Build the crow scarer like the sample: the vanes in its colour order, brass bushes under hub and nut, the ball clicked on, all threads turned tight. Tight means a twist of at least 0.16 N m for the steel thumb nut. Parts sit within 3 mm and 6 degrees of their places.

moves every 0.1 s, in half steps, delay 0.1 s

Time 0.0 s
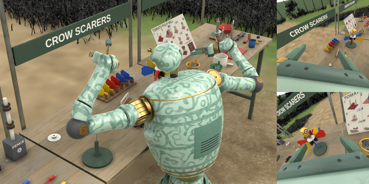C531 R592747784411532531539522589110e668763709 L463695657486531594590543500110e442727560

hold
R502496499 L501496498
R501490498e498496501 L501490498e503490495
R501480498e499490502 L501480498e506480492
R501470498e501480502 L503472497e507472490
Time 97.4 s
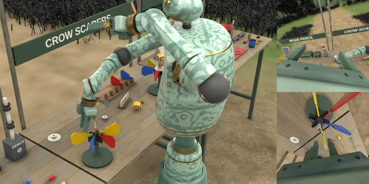C531 R441759605477597491541501409030e484702674 L468624564418531548557543570110e557642490

R522468598499518498500e494482600
R523484606499520498500
R523494606501520498500
R523500608501520498500
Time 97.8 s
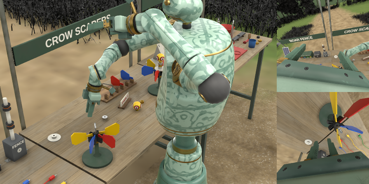C531 R446753626477597494528500404030e483699695 L468624564418531548557543570110e557642490

R523504606499518498500
R521508608500518500500
R521510608502520499500
R521512608501520498500
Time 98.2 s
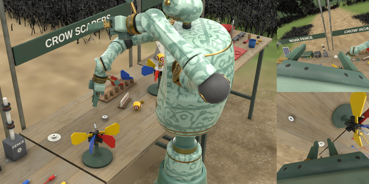C531 R451754652476597497513500401030e492698721 L468624564418531548557543570110e557642490

R521512606501520498500
R520512605500520500500
R522514604500518500500
R523516606499518498500
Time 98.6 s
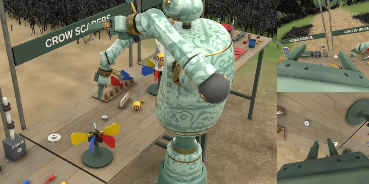C531 R455756672476597500500500400030e501696734 L468624564418531548557543570110e557642490

R520516605499518498500
R520516603502518499500
R520518605502520499500
R520518603500520500500
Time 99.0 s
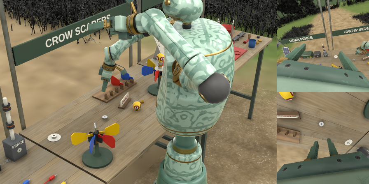C531 R460761699477597504484500401030e520692750 L468624564418531548557543570110e557642490

R520518603500518500500
R520520603500518500500
R519520601500518500500
R520520603500518500500
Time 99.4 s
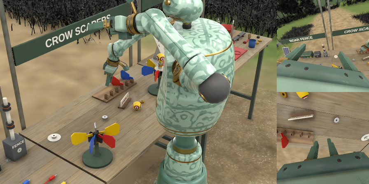C531 R464765719478597506472500404030e530689755 L469624564418531548557543570110e557641490

R520522603500518500500
R519524601500518500500
R520524603500520500500
R520526603500520500500
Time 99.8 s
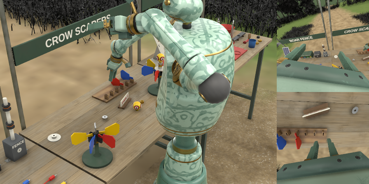C531 R469770741479597509459500409030e540684759 L469624564418531548557543570110e557641490

R519526599502518499500
R519528601502518499500
R518534597500518500500
R517538593500518500500
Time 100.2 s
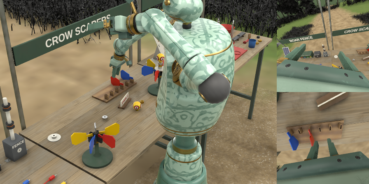C531 R473776764481597512446500416030e544683760 L469624564418531548557543570110e557641490

R513536573500514500500
R508528550500510500500
R503516524502506499500
hold
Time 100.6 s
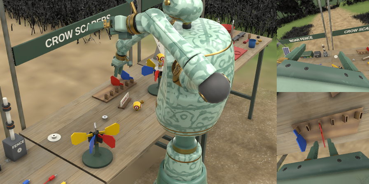C531 R475783778483598513438500421030e542686759 L469624564418531548557543570110e557641490

hold
hold
R496518501
R493538504
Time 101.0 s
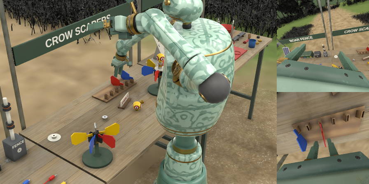C531 R475784778483597514438500422030e542687759 L469624564418531548557543570110e557641490

R491548505
R489550505
R491546505e470532482
R493540504500498500485
